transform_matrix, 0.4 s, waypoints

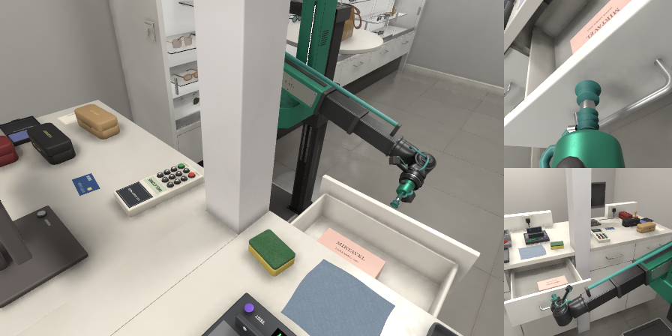R 217 700 875, 95 0 -30, -15 -87 -47, 40. Camera 1032 824 1507, -61 -52 -60, -67 74 4
matrix: 0.266 -0.146 0.953 0.217 -0.490 -0.872 0.003 0.700 0.830 -0.468 -0.303 0.875; gripper: 0.040

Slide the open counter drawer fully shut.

matrix: 0.226 -0.124 0.966 0.228 -0.489 -0.872 0.003 0.702 0.843 -0.473 -0.258 0.854
